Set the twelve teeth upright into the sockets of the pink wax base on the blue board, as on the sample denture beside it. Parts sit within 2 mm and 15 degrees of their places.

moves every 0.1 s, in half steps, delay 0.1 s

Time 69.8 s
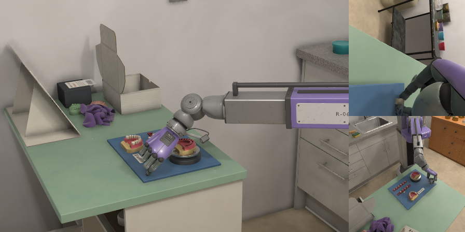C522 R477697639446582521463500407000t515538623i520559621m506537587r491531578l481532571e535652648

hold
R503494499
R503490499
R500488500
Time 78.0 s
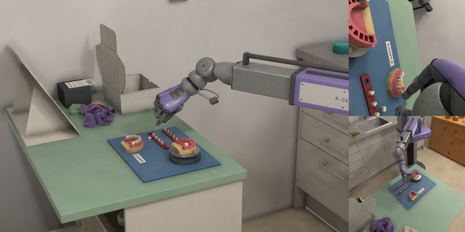C522 R485681697462582544423499436003t515533622i516565622m506536586r492531577l482532570e544639682

R475514540501538498500i500498500
R479518537500536500500
R482522528500532500500
R487528519500526500500i500501500
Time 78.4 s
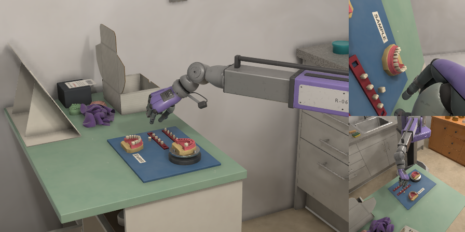C522 R481684705474582551411500455004t515531622i516563622m506536587r492531578l482532570e539641682

R491534514500520500500
R497532508
R499528502502504501500
hold
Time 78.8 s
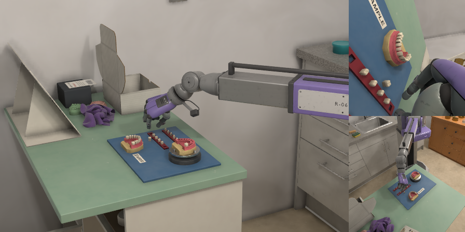C522 R479691708482582554405500468004t515531622i516564622m506536587r492531578l482532570e535647681

R503504499i500498500
R503498499
Ri500501500
hold
